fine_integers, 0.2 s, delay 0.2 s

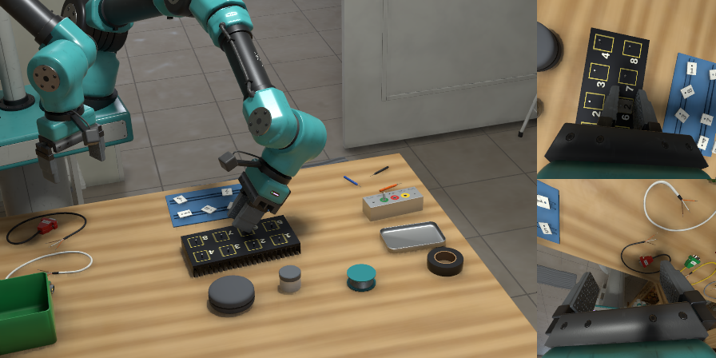R 568 39 149, 0 0 -100, 42 -91 0, 94. L 745 296 54, -5 -61 -79, -100 9 -1, 24. Camera 2054 -139 947, -81 30 -51, 38 92 -5
56764,3863,14867,-30675,-6779,1,9400,74486,29644,5392,17516,-19143,6067,2429

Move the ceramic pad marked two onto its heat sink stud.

56763,3860,14868,-30675,-6778,1,9400,76297,29489,6255,17510,-19134,6063,2133
